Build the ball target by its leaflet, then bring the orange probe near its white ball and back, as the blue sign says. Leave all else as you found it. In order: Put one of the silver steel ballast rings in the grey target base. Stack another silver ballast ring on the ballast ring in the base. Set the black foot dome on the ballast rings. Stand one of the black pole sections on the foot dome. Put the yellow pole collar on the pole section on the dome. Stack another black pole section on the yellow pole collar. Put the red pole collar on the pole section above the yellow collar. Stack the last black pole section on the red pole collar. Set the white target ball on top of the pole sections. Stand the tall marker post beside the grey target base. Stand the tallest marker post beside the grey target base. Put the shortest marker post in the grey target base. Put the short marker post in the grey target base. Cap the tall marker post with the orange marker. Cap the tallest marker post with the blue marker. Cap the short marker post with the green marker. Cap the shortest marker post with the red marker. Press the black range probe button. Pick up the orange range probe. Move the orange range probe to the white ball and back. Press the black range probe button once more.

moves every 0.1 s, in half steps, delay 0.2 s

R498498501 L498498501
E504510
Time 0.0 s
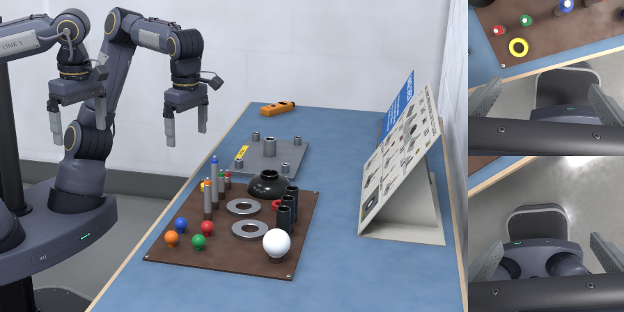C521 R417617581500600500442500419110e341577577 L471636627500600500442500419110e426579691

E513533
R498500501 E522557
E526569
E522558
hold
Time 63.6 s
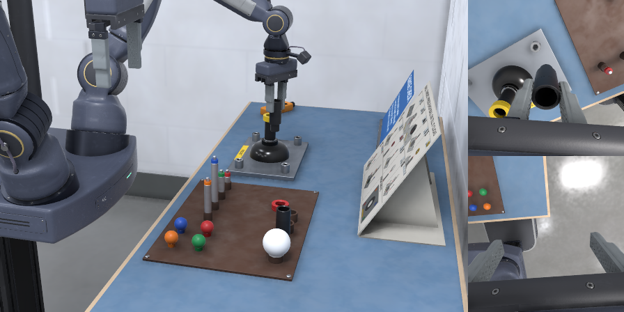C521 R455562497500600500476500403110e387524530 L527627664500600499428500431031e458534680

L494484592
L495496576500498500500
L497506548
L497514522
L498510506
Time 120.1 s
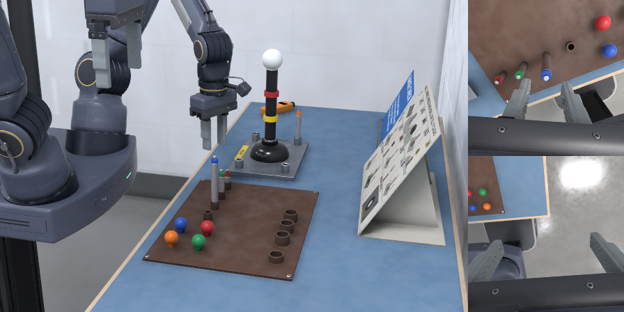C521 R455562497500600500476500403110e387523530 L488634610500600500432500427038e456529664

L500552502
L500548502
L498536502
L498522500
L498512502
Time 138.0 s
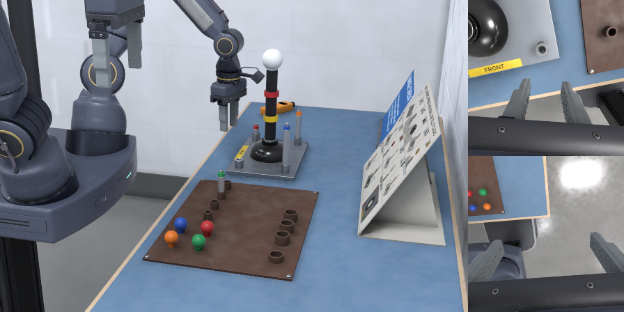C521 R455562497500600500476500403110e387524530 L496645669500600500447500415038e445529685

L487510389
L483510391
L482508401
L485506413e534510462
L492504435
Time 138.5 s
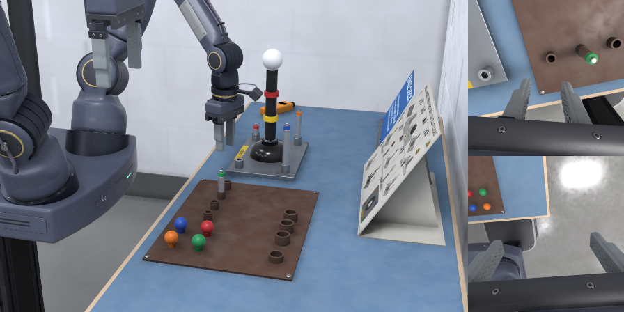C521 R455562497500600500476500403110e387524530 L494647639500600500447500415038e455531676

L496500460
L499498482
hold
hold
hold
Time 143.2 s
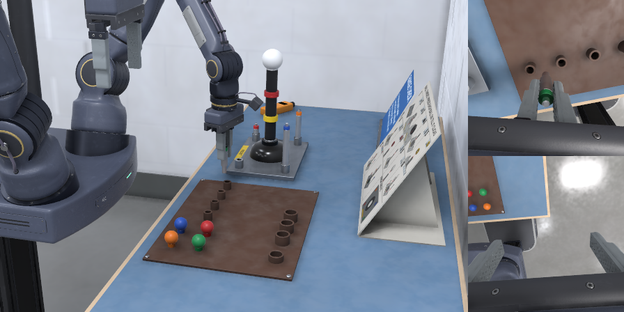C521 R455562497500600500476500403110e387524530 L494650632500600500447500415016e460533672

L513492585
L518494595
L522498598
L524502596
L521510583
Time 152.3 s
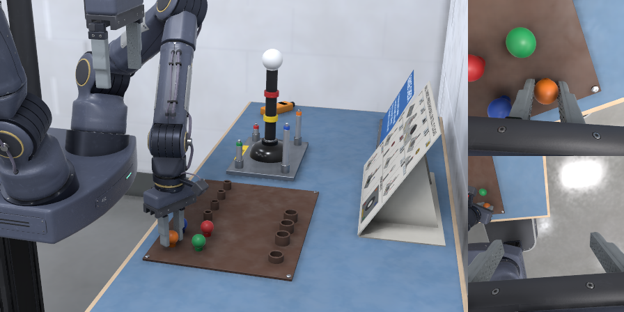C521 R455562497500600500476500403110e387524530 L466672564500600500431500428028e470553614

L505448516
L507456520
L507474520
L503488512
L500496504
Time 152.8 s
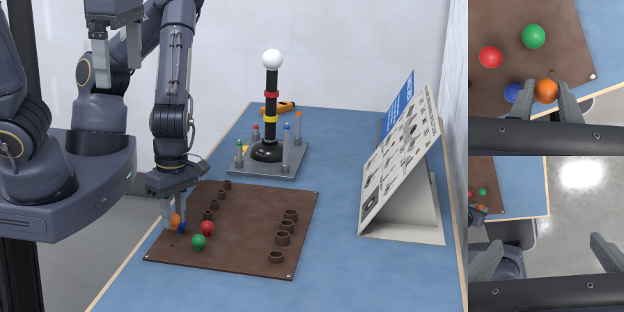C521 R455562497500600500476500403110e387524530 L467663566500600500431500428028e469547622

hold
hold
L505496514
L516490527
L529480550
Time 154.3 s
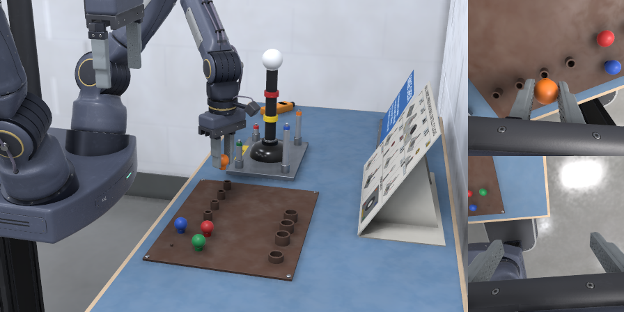C521 R455562497500600500476500403110e387524530 L495643607500600499431499428028e467536661

L563466584
L565468582
L565468582
L565470584502500498500
L565472584
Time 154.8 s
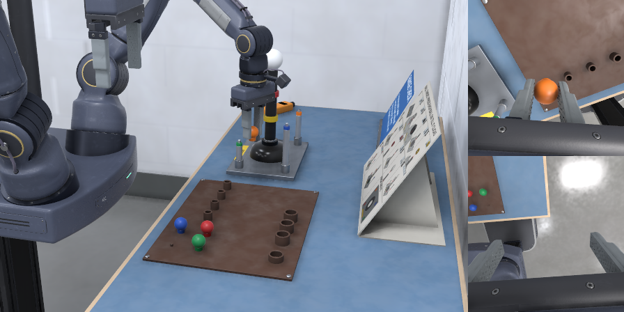C521 R455562497500600500476500403110e387524530 L513633630500600499431499428028e463535674

L565476584
L565478588
L563480590
L563482592e523530525
L559488592
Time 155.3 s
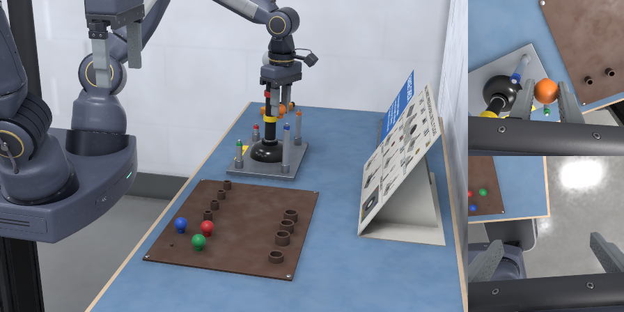C521 R455562497500600500476500403110e387524530 L531626653500600500431500428028e464538681

L556492596
L550496597
L546500601
L536506604
L526512604
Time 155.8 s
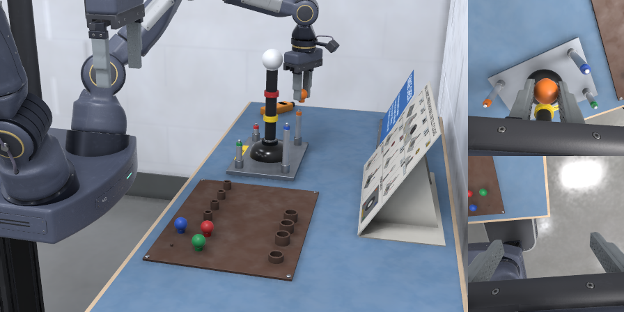C521 R455562497500600500476500403110e387524530 L546624676500600500431500428028e470546687

L514520607
L502528604
L488536593500498500500
L477540577
L481534549
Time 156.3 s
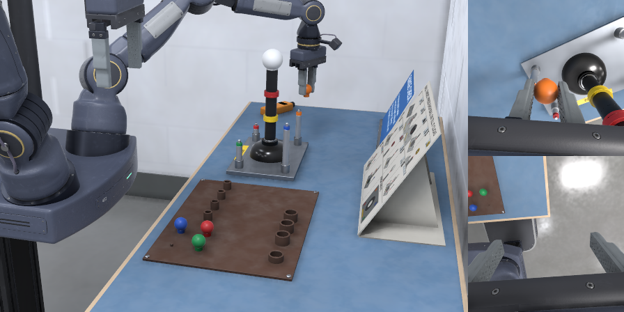C521 R455562498500600500476500403110e387524530 L552630707500600500431500428028e475557694

L489526521
L494514508
hold
hold
L498498498
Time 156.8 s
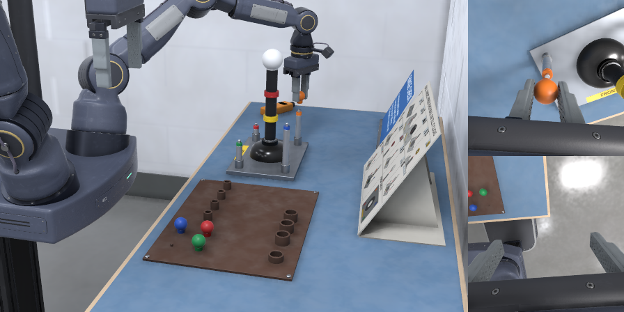C521 R455562498500600500476500403110e387524530 L549637716500600500431500427028e474560699

hold
hold
L496498496
hold
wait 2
L498506498
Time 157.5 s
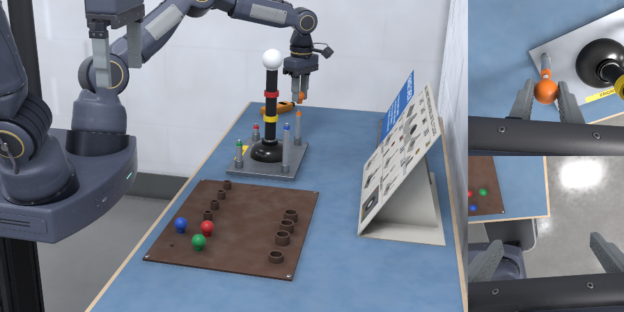C521 R455562498500600500476500403110e387524530 L549637716500600500431500427028e474560699

L498514498
L498518500
L498520500
L498522500
L498520500
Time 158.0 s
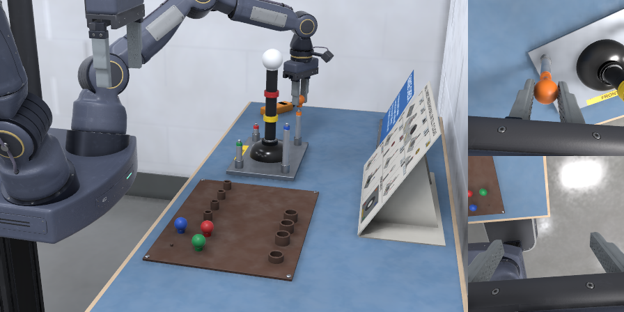C521 R455562498500600500476500403110e387524530 L549641716500600500431500427028e475561700

L498516500
L498512500
hold
L498508500
L498502500
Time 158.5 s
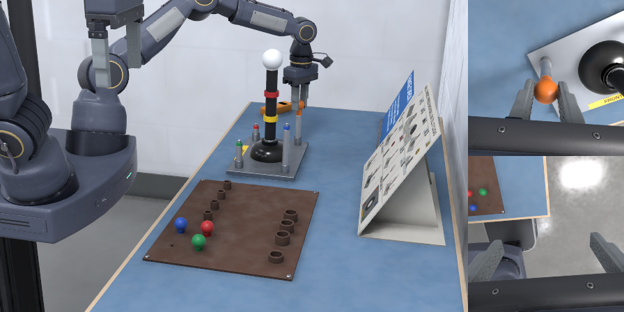C521 R455562497500600500476500403110e387524530 L549644716500600500431500427028e475562700

L498496500
L498490500
L498486500
hold
hold
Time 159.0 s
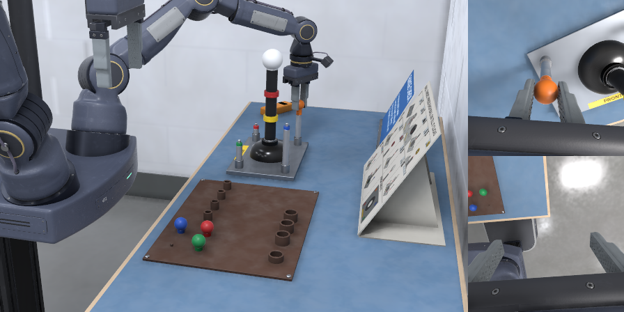C521 R455562498500600500476500403110e387524530 L549643716500600500431499427028e475562700

hold
L498500498
L498504498
L498508500
L498508500500500500524
L498502500
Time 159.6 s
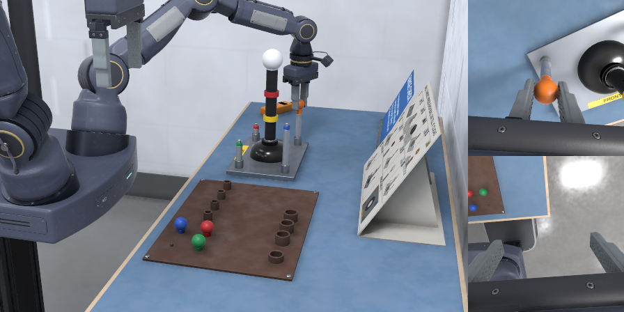C521 R455562498500600500476500403110e387524530 L549644715500600500431500427028e475562700

hold
hold
hold
L498496500
hold
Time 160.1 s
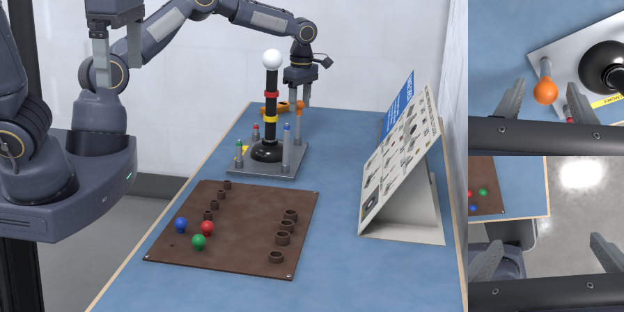C521 R455562498500600500476500403110e387524530 L549645715500600500431499427052e475562700

hold
hold
L498486500
L498470498
L500444494
L503426486
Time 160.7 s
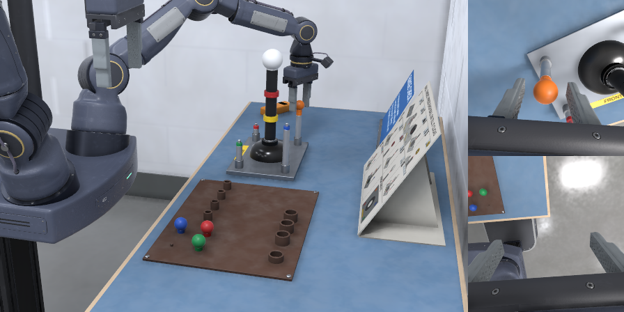C521 R455562498500600500476500403110e387524530 L549644716500600500431500427052e475562700

L508420468
L513426447e501482478
L515440425
L510458408
L498480398
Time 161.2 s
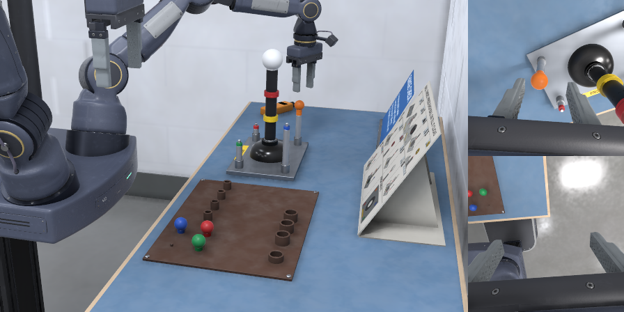C521 R455562498500600500476500403110e387524530 L551626709500600500431500427052e474557696

L486494399
L474504400
L464510404
L454516403
L447518409
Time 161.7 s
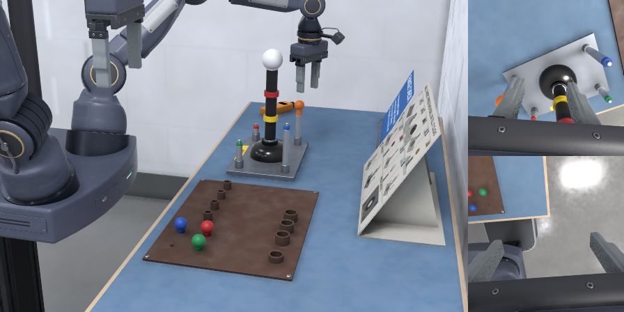C521 R455562497500600500476500403110e386524530 L549621683500600500431500427052e472549687

L441522416
L437524418
L433526420
L432526424
L430526424
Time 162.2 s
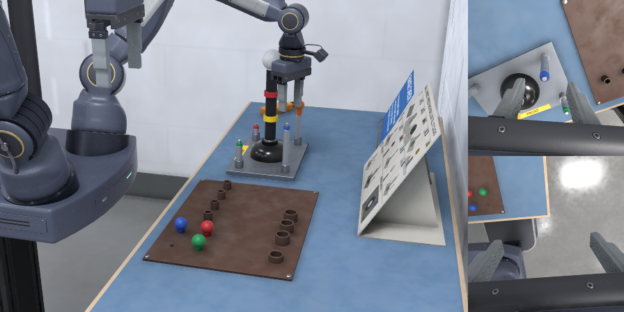C521 R455562497500600500476500403110e387524530 L537626660500600500432500427052e466540682

L428528424e491488487
L430528428
L430528428
L428530426500502500500
L428530426
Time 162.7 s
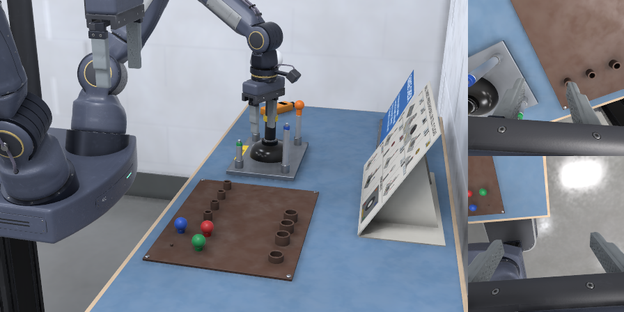C521 R455562497500600500476500403110e387524530 L518634639500600500432500427052e462536678

L432530426
L434530424
L435532422498500500500
L435534420
L439534420
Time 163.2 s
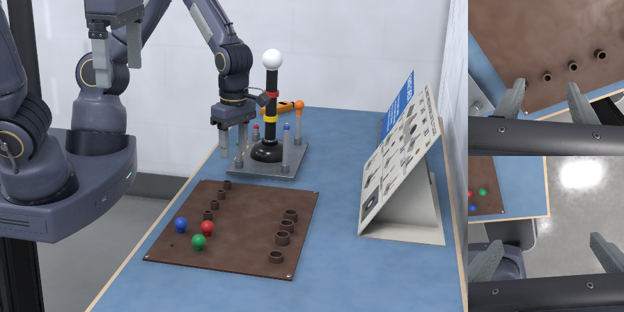C521 R455562497500600500476500403110e387524530 L498643617500600501431501428052e465535668

L443532420
L445532421e521520425
L445532419e517524421
L446530425
L448526433
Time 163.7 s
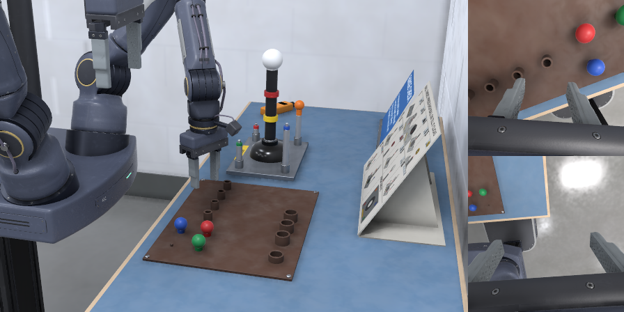C521 R455562497500600500476500403110e387523530 L482653595500600500431501427052e470538648

L461516456
L474508474
L487504491
hold
L498498502
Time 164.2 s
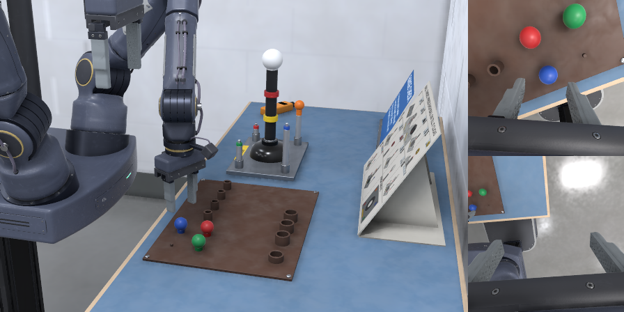C521 R455562497500600500476500403110e387524530 L470659580500600500431501427052e469542632

hold
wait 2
L500500504
L500500506
hold
hold
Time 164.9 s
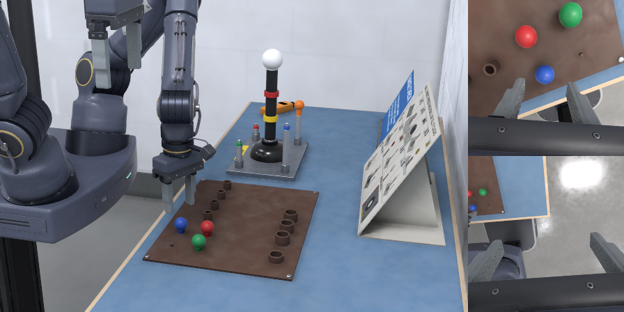C521 R455562497500600500476500403110e387524530 L470659579500600500431500428052e469542632

L500498502
hold
L500504502
L500516502
L500534502
L500550500
L500552500
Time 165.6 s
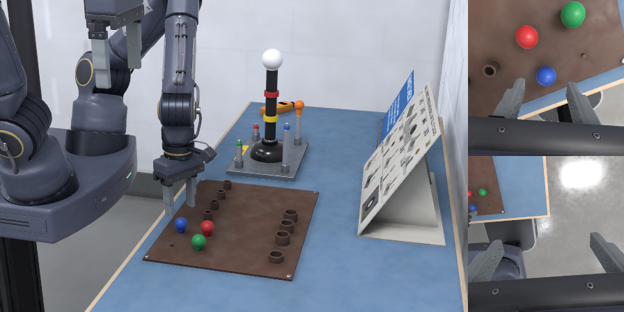C521 R455562497500600500476500403110e387524530 L470662580500600500431500427052e470543631

L498540502
L498522502
hold
L500500502
L498498502500500500466
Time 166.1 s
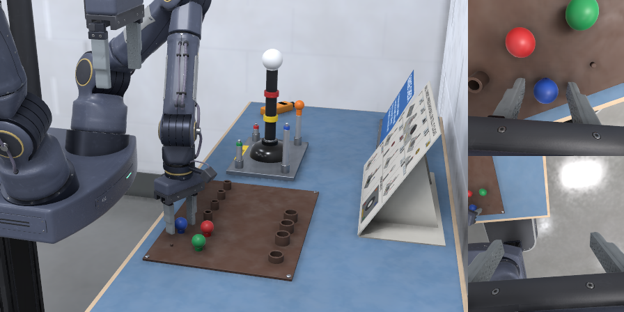C521 R455562497500600500476500403110e387524530 L470672580500600500431500427052e472549624

hold
hold
L500500502
hold
hold
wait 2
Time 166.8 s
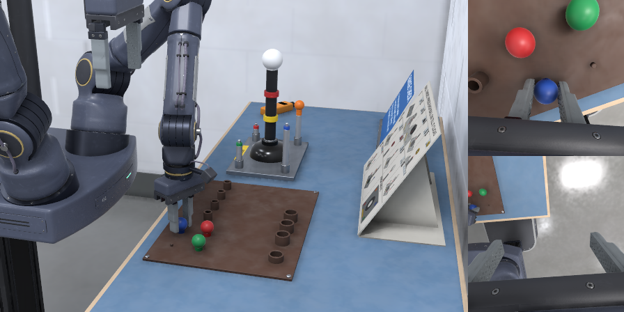C521 R455562497500600500476500403110e387524530 L470672580500600500431500428029e472549624

L500496502
L500486502
L500472502
L504456508
L509448517
L511458519
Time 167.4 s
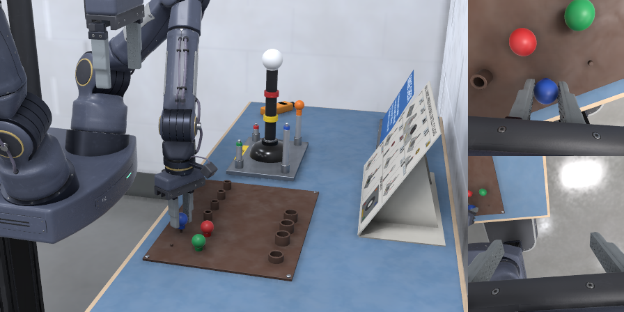C521 R455562497500600500476500403110e387524530 L470669580500600500431500428028e472547626

L511472519
L505486512
hold
hold
hold
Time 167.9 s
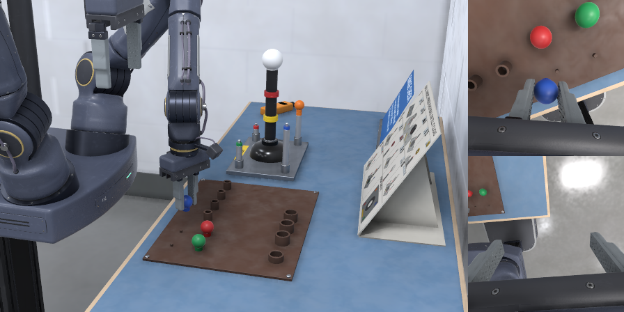C521 R455562497500600500476500403110e387524530 L473660583500600500431500428028e470542635

L505494512
L514488527
L527480548500498500500
L540472565e502486572
L551464579500496500500
L557462584500496500500
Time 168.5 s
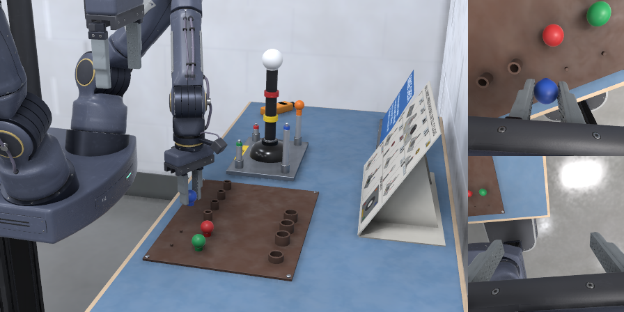C521 R455562497500600500476500403110e387524530 L475658587500600500431500427028e470540640

L559462584500496500500
L563462582500494500500
L565462580502494498500
L565462580502494498500
L563464580500492500500
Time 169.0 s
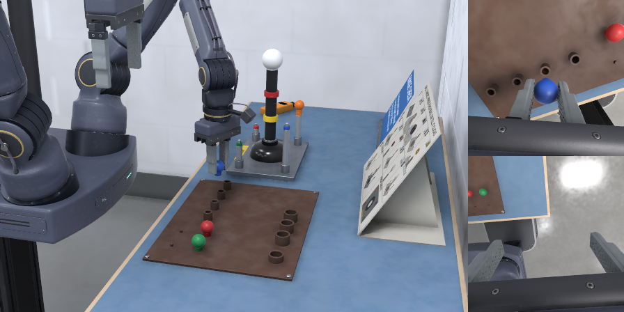C521 R455562497500600500476500403110e387524530 L492648610500600499434499424028e467536663

L563464580500492500500
L563462580500494500500
L565462580502494500500
L563464580502494500500
L563466582500494498500
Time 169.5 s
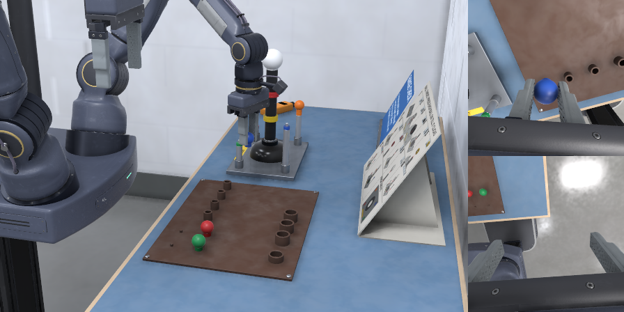C521 R455562497500600500476500403110e387524530 L510638632500600499439499421028e462535675

L563468584500494498500
L561470582
L554482571e519522521
L545492559500498500500
L526504538
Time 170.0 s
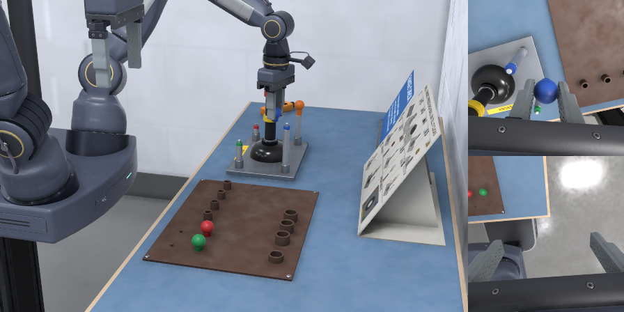C521 R455562497500600500476500403110e387524530 L528629654500600500443500418028e462537681

L511510519
L504508506
hold
hold
hold
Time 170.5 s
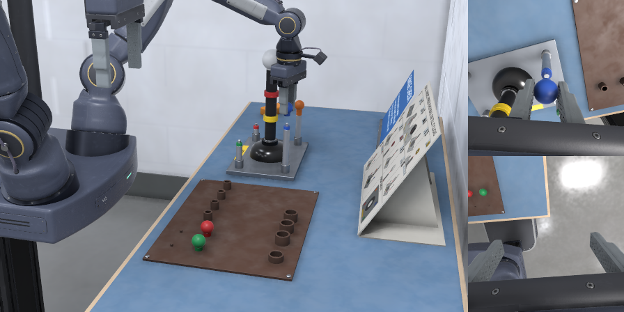C521 R455562497500600500476500403110e387524530 L535629663500600500444499417028e466541684

hold
hold
L496498498
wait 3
L498506500
L498516500
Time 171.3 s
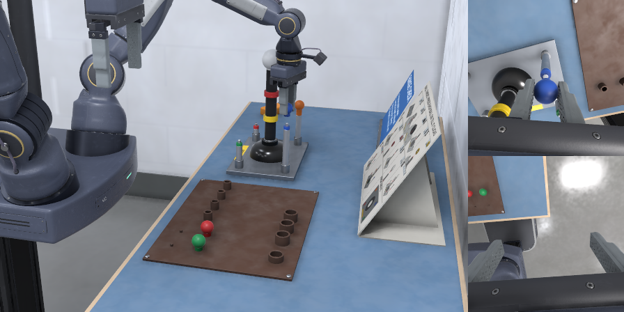C521 R455562497500600500476500403110e387524530 L535630662500600500444500417028e466541684

L498522500
L498522500
L498520500
L498520500
L498516500
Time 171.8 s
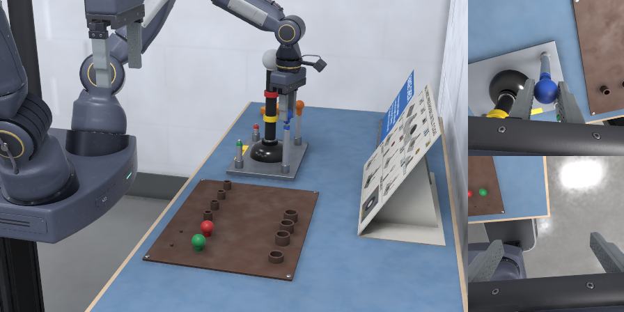C521 R455562497500600500476500403110e387524530 L535635662500600500444500417028e467542684

L498512500
L498510500
hold
L498504500
L496498500
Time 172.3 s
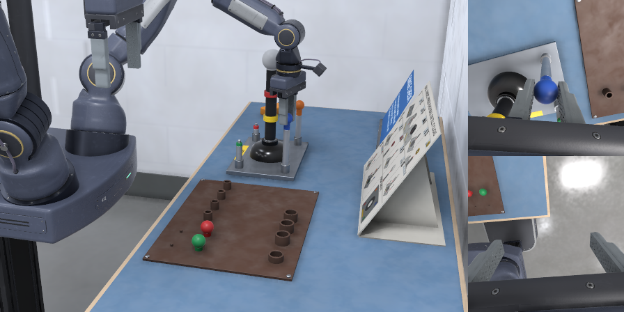C521 R455562497500600500476500403110e387524530 L535637662500600500444500417028e468543684

L496492500
L496488500
L498488500
hold
hold
